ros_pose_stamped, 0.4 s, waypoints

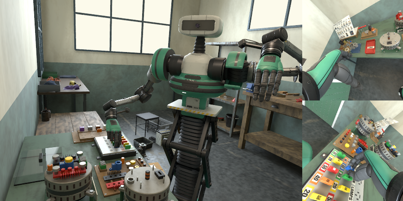R 326 -305 59, 6 7 -100, 60 79 9, 7, tips 15 35 124, 24 57 126, 6 58 125, -10 43 56, -22 42 51. L 379 330 440, 0 0 -100, -100 0 0, 96, tips 15 12 123, 21 -106 124, 4 -106 125, -13 -107 122, -28 -104 102. Base. Camera 1162 345 554, -86 -46 -22, -49 87 6
right_pose: {position: {x: 0.3261, y: -0.3049, z: 0.0586}, orientation: {x: 0.320, y: 0.947, z: 0.040, w: 0.017}}
right_gripper: {position: 0.0073}
right_thumb: {thumb_x: 0.0151, thumb_y: 0.0354, thumb_z: 0.1236}
right_index: {index_x: 0.0243, index_y: 0.0574, index_z: 0.1256}
right_middle: {middle_x: 0.0058, middle_y: 0.0580, middle_z: 0.1247}
right_ring: {ring_x: -0.0098, ring_y: 0.0429, ring_z: 0.0561}
right_little: {little_x: -0.0219, little_y: 0.0419, little_z: 0.0505}
left_pose: {position: {x: 0.3789, y: 0.3303, z: 0.4396}, orientation: {x: -0.707, y: 0.707, z: -0.001, w: 0.001}}
left_gripper: {position: 0.0960}
left_thumb: {thumb_x: 0.0151, thumb_y: 0.0120, thumb_z: 0.1231}
left_index: {index_x: 0.0211, index_y: -0.1057, index_z: 0.1242}
left_middle: {middle_x: 0.0040, middle_y: -0.1062, middle_z: 0.1253}
left_ring: {ring_x: -0.0125, ring_y: -0.1069, ring_z: 0.1215}
left_little: {little_x: -0.0281, little_y: -0.1044, little_z: 0.1022}
base: {forward: 0.0000, left: 0.0000, turn_left: 0.000}

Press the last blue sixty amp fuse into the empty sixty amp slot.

right_pose: {position: {x: 0.3263, y: -0.3049, z: 0.0634}, orientation: {x: 0.320, y: 0.947, z: 0.041, w: 0.017}}
right_gripper: {position: 0.0159}
right_thumb: {thumb_x: 0.0152, thumb_y: 0.0309, thumb_z: 0.1236}
right_index: {index_x: 0.0243, index_y: 0.0620, index_z: 0.1252}
right_middle: {middle_x: 0.0063, middle_y: 0.0620, middle_z: 0.1256}
right_ring: {ring_x: -0.0097, ring_y: 0.0408, ring_z: 0.0622}
right_little: {little_x: -0.0215, little_y: 0.0394, little_z: 0.0555}
left_pose: {position: {x: 0.3792, y: 0.3300, z: 0.4394}, orientation: {x: -0.707, y: 0.707, z: -0.001, w: 0.000}}
base: {forward: 0.0000, left: -0.0001, turn_left: 0.000}
